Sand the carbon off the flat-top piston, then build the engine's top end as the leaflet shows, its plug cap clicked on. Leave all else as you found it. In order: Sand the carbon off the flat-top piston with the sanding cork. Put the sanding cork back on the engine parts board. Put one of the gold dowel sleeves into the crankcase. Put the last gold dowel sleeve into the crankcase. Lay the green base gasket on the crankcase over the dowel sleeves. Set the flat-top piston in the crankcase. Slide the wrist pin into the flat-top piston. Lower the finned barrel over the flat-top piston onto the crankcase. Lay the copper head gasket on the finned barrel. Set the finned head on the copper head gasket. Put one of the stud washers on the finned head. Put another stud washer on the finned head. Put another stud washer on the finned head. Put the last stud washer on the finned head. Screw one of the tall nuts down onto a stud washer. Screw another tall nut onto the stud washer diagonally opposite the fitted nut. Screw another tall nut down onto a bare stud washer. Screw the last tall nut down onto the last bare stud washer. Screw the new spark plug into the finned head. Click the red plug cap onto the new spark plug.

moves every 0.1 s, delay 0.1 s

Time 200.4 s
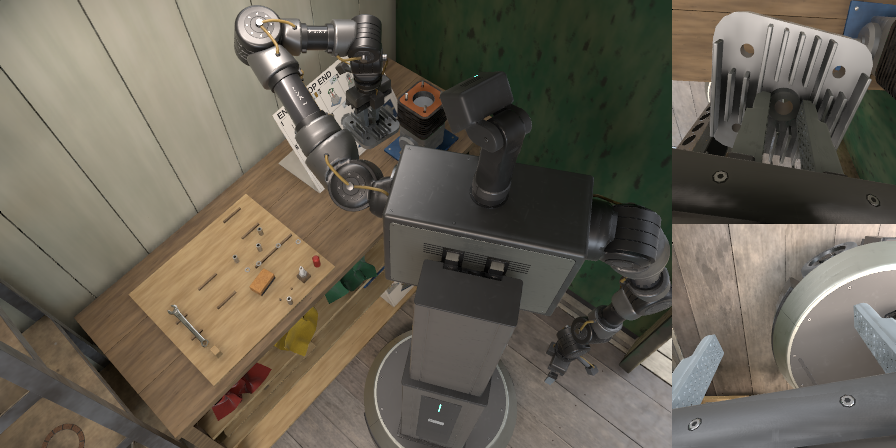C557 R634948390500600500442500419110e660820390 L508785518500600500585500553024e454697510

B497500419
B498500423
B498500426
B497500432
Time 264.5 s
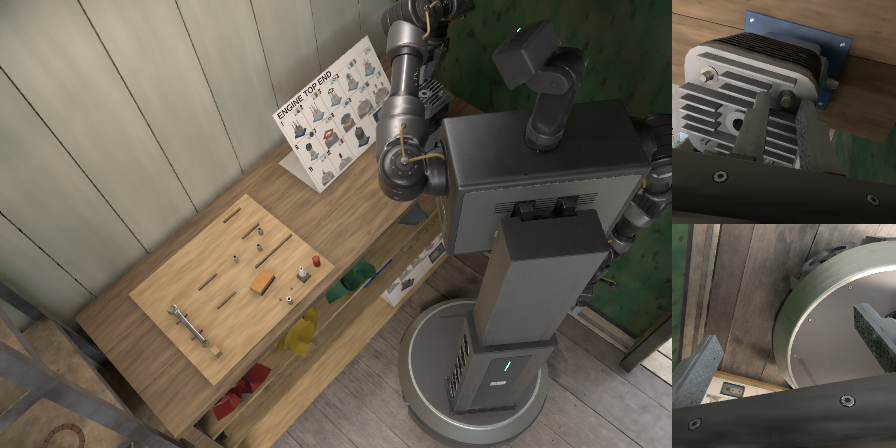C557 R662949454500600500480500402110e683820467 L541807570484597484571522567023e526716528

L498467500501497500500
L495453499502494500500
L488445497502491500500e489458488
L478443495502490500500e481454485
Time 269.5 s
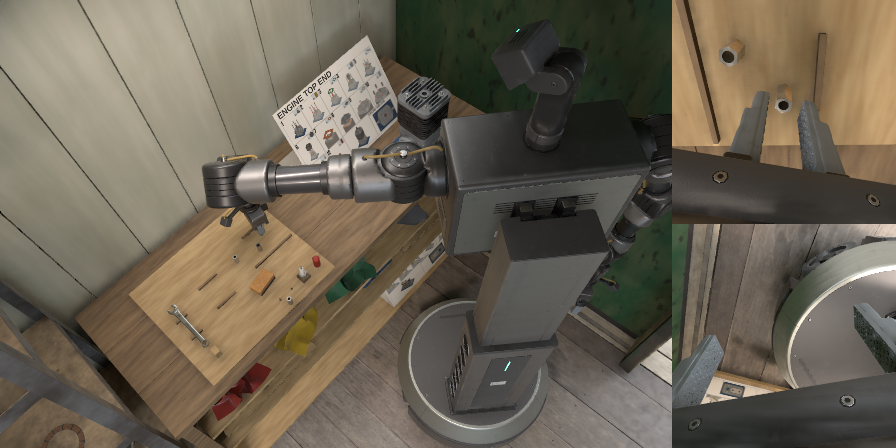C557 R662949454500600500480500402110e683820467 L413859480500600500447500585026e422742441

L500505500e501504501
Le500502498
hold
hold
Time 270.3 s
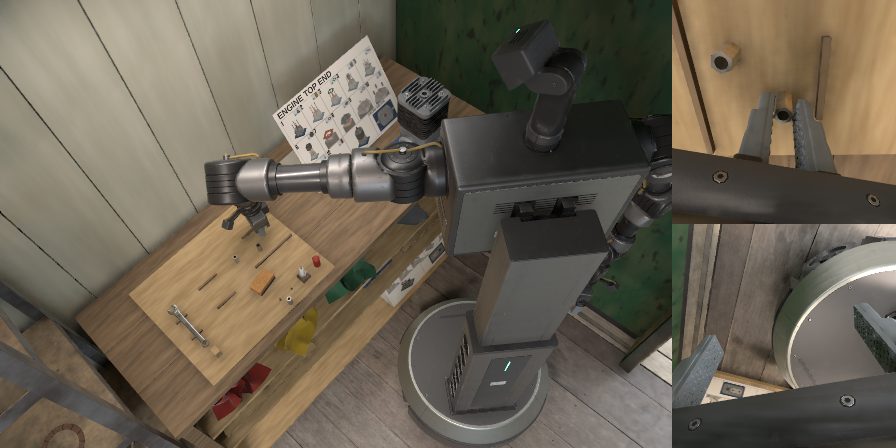C557 R662949454500600500480500402110e683820467 L413861480500600500447500585012e422743442

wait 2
L501494500
L503484501
L511474508500498500500
L525468518500496500500
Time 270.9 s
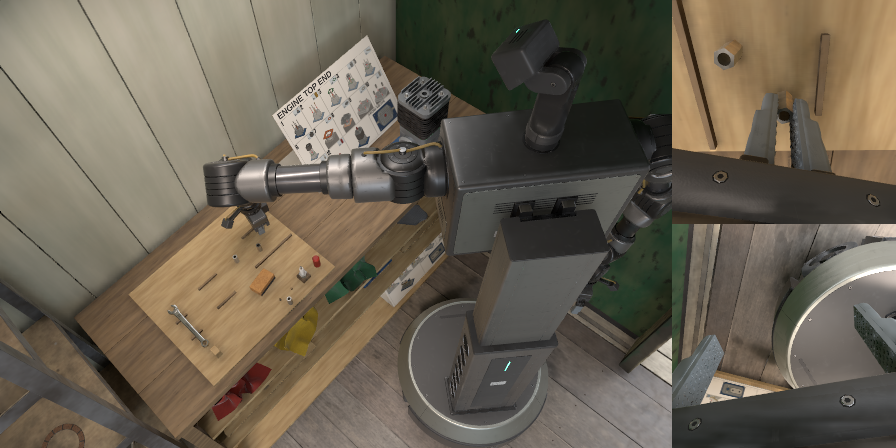C557 R661949454500600500480500402110e683820467 L413857480500600500447500585012e422742438

L538469527500495500500
L547474532499494500500
L552478534499493500500
L554480534500493500500
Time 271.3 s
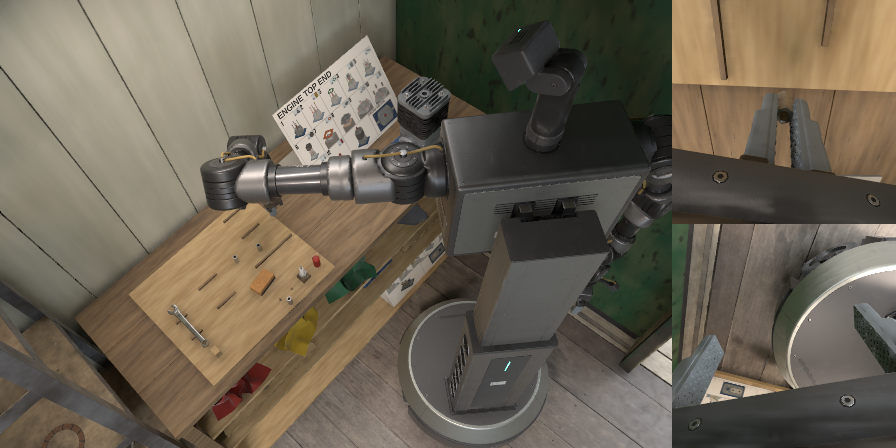C557 R662949454500600500480500402110e683820467 L429845492500600500440500580012e422740444

L554481532500493499500
L554480530500492499500
L554479529500492499500
L555478529500492500500
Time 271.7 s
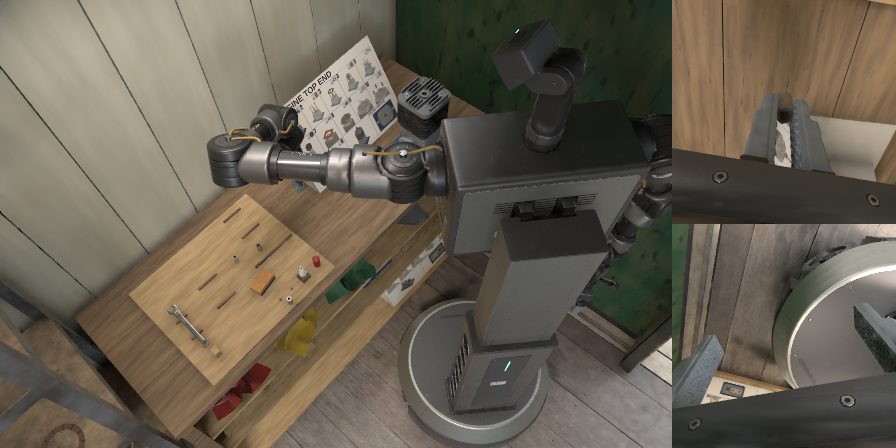C557 R662949454500600500480500402110e683820467 L450837506500600500432500573012e425739461

L554477527499492500500
L555475527499492500500e523487551
L555474526500491499500e529478551
L554474525500491499500e533472550
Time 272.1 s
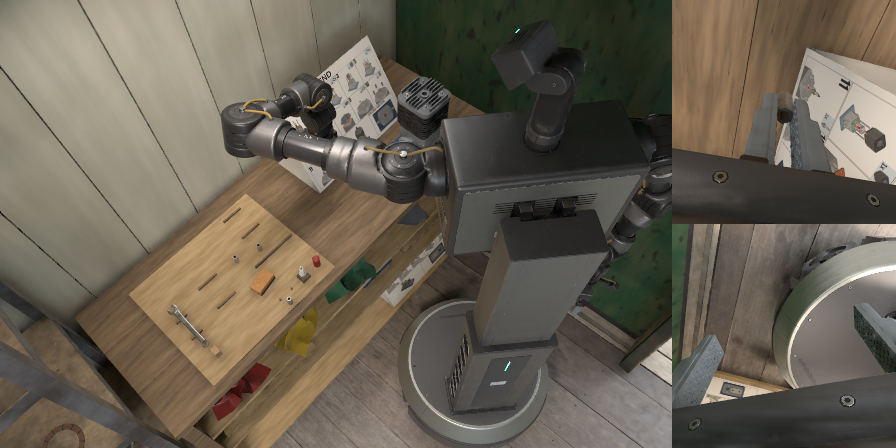C557 R662949454500600500480500402110e683820467 L469829516500600500425500566012e431737476

L555472524500492500500e536469548
L555471522500492500500e541469545
L554471521500492500500e541474539
L554470521500492499500e544468534
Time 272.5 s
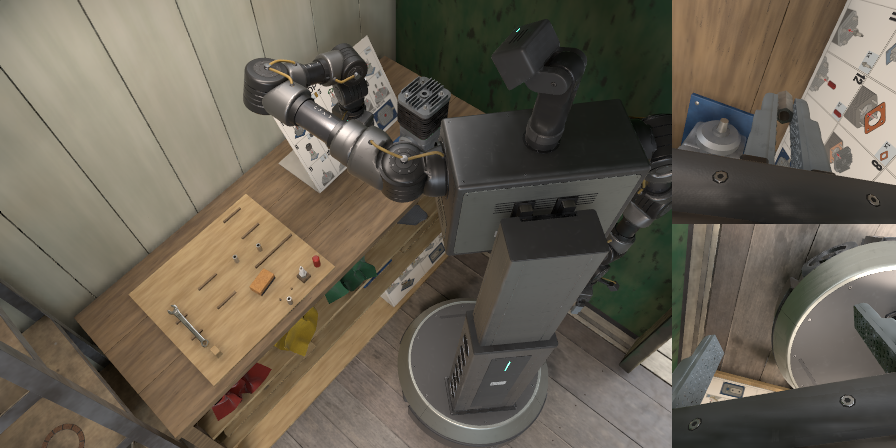C557 R662949454500600500480500402110e683820467 L494816528500600500417500556012e449722501

L553469520500492499500e547468530
L553468519500492500500e546471526
L554468518500493500500e546477523
L554470517500494500500e549475519
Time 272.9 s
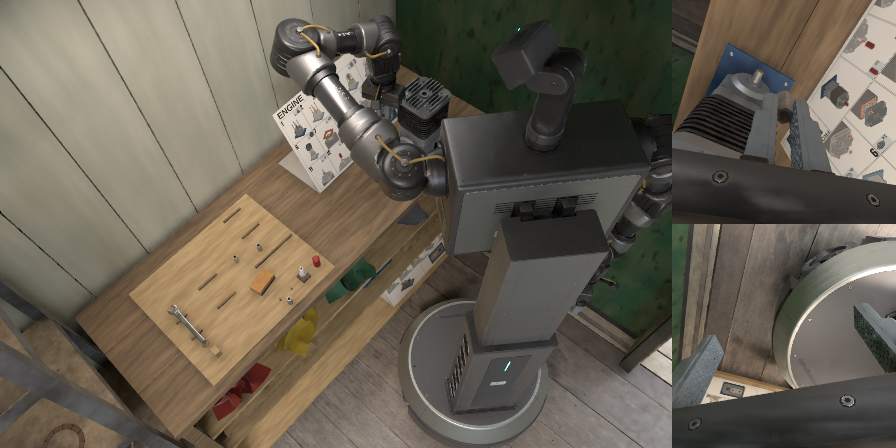C557 R662949454500600500480500402110e683820467 L516803537500600500411500546012e468710513

L553474516500494499500e550472514
L549480513500495499500e547480512
L538492509500496500500e535493510
L522505505500497500500e521505509
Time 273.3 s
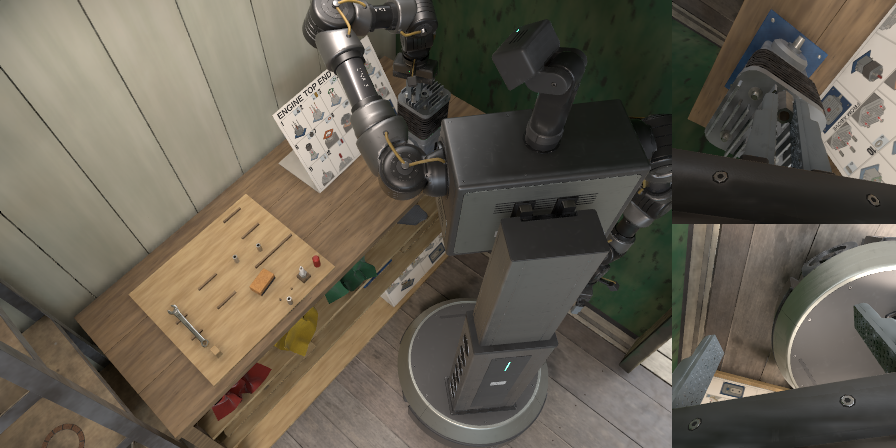C557 R662949454500600500480500402110e683820467 L537793544500600500408500539012e486702519

L509511503e509508506
Le502504502
hold
L500500499
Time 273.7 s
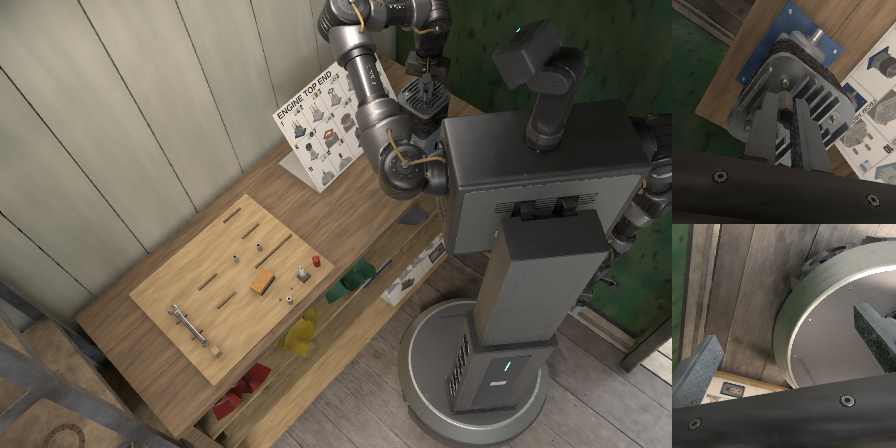C557 R661949454500600500480500402110e683820467 L540796546500600500407500537012e489704521

hold
hold
hold
hold
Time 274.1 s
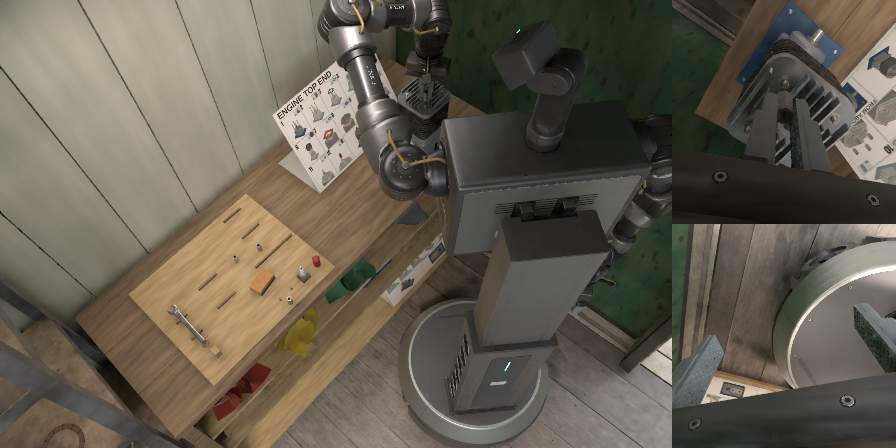C557 R662949454500600500480500402110e683820467 L541796545500600500407500537012e489704521

L498500500
hold
hold
hold
